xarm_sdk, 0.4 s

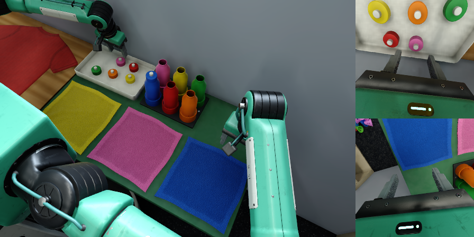R 419 -475 212, 1 2 -100, 0 100 2, 77. L 601 147 81, 21 2 -98, -11 99 0, 60. Base. Camera 76 -476 841, 44 26 -86, 56 -83 4
right.set_servo_cartesian([419.0, -474.7, 211.6, 179.0, 0.3, -179.8])
right.set_gripper_position(599)
left.set_servo_cartesian([601.0, 147.2, 81.0, 179.9, 12.0, -174.0])
left.set_gripper_position(461)
base.move(0.0, 0.0, 0.0)

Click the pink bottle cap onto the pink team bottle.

right.set_servo_cartesian([419.0, -474.8, 211.1, 179.0, 0.3, -179.8])
left.set_servo_cartesian([602.8, 148.7, 31.1, 179.9, 12.1, -174.0])
base.move(-0.1, 0.0, 0.0)
